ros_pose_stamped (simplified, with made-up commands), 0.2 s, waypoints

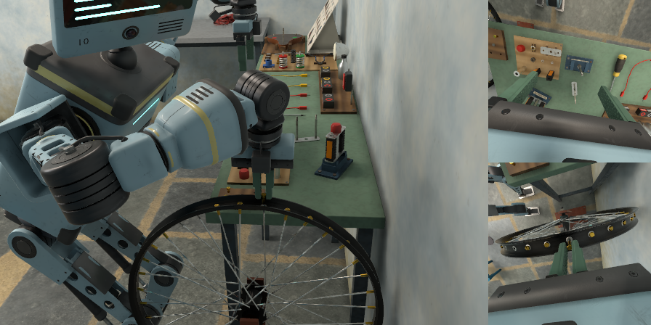R 509 -257 998, -4 13 -99, 100 7 -3, 10. L 381 287 1100, 0 0 -100, 0 100 0, 110. Base. Camera 635 -995 1462, -19 86 -47, 98 19 -5
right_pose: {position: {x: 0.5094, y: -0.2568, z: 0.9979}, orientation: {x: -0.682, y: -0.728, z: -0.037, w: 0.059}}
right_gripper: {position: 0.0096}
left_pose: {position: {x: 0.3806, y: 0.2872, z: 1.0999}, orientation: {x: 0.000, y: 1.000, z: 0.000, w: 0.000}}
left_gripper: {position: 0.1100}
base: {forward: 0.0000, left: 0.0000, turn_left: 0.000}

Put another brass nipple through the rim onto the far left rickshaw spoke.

right_pose: {position: {x: 0.5091, y: -0.2541, z: 0.9952}, orientation: {x: -0.682, y: -0.728, z: -0.037, w: 0.059}}
right_gripper: {position: 0.0000}
base: {forward: 0.0000, left: -0.0001, turn_left: 0.000}
